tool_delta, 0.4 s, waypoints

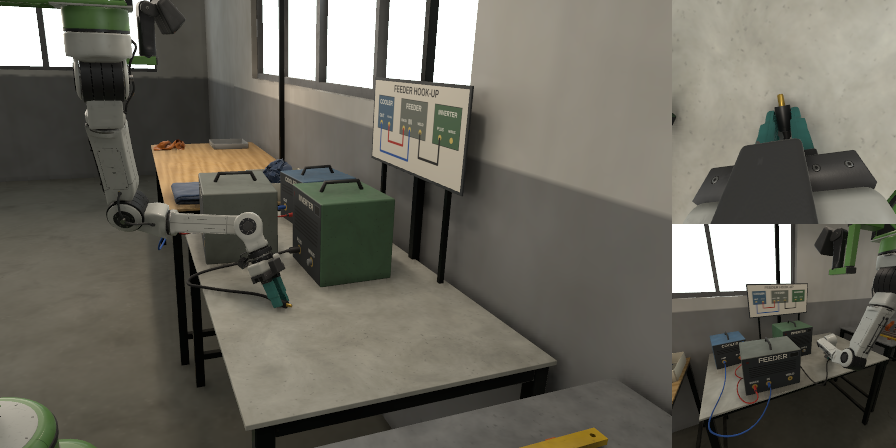R -137 637 1334, 40 89 -21, -46 0 -89, 21. Base. Camera 655, 1 29 96, 100 -3 0

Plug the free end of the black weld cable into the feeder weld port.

R505500490500500499479 B500500500
